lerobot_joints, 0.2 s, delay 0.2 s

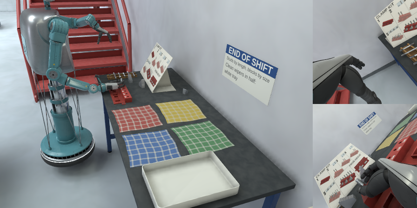R joints -17 -2 22 87 -27 26 122, 405 -344 61, 89 47 0, 47 -89 -2, 22, tips 15 28 124, 22 66 126, 4 65 125. L joints 70 31 -69 118 38 -97 73, 473 98 249, 0 0 -100, -100 0 0, 96, tips 15 12 123, 21 -106 124, 4 -106 125. Torso joints 395. Base. Camera -324 -1927 834, 49 72 -49, 84 -55 2
{"right_j1.pos": -17.4, "right_j2.pos": -1.8, "right_j3.pos": 21.6, "right_j4.pos": 87.4, "right_j5.pos": -27.3, "right_j6.pos": 26.0, "right_j7.pos": 121.8, "right_grip.pos": 23, "right_thumb_x.pos": 15.2, "right_thumb_y.pos": 28.3, "right_thumb_z.pos": 124.4, "right_index_x.pos": 21.7, "right_index_y.pos": 65.7, "right_index_z.pos": 125.8, "right_middle_x.pos": 3.7, "right_middle_y.pos": 64.8, "right_middle_z.pos": 124.9, "left_j1.pos": 69.8, "left_j2.pos": 31.3, "left_j3.pos": -68.8, "left_j4.pos": 117.6, "left_j5.pos": 38.4, "left_j6.pos": -97.2, "left_j7.pos": 72.6, "left_grip.pos": 100, "left_thumb_x.pos": 15.2, "left_thumb_y.pos": 12.0, "left_thumb_z.pos": 123.1, "left_index_x.pos": 21.2, "left_index_y.pos": -105.7, "left_index_z.pos": 124.2, "left_middle_x.pos": 4.1, "left_middle_y.pos": -106.2, "left_middle_z.pos": 125.3, "t1.pos": 395.1, "forward.pos": 0.0, "left.pos": 0.0, "turn_left.pos": 0.0}

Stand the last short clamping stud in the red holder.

{"right_j1.pos": -20.8, "right_j2.pos": -0.1, "right_j3.pos": 21.2, "right_j4.pos": 91.6, "right_j5.pos": -26.9, "right_j6.pos": 24.4, "right_j7.pos": 123.5, "right_grip.pos": 23, "right_thumb_x.pos": 15.1, "right_thumb_y.pos": 28.8, "right_thumb_z.pos": 124.4, "right_index_x.pos": 21.7, "right_index_y.pos": 65.8, "right_index_z.pos": 125.8, "right_middle_x.pos": 3.7, "right_middle_y.pos": 64.9, "right_middle_z.pos": 124.9, "left_j1.pos": 69.8, "left_j2.pos": 31.3, "left_j3.pos": -68.8, "left_j4.pos": 117.6, "left_j5.pos": 38.4, "left_j6.pos": -97.2, "left_j7.pos": 72.6, "left_grip.pos": 100, "left_thumb_x.pos": 15.2, "left_thumb_y.pos": 12.0, "left_thumb_z.pos": 123.1, "left_index_x.pos": 21.2, "left_index_y.pos": -105.7, "left_index_z.pos": 124.2, "left_middle_x.pos": 4.1, "left_middle_y.pos": -106.2, "left_middle_z.pos": 125.3, "t1.pos": 395.1, "forward.pos": 0.0, "left.pos": 0.0, "turn_left.pos": 0.0}
